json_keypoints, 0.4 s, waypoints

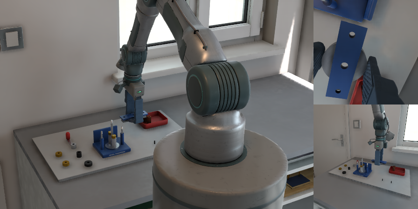R 681 -69 109, 12 0 -99, 99 0 12, 57. Base. Camera -915 680 977, 80 -43 -43, -47 -88 1
{"arm": {"points": [665.9, -68.8, 228.5, 642.5, -68.8, 104.6, 718.9, -68.6, 114.1]}, "base": [0.0, 0.0, 0.000]}

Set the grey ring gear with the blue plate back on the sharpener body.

{"arm": {"points": [637.1, 4.0, 277.7, 618.0, 3.9, 154.6, 684.1, 4.1, 162.4]}, "base": [0.2, 0.1, 0.000]}
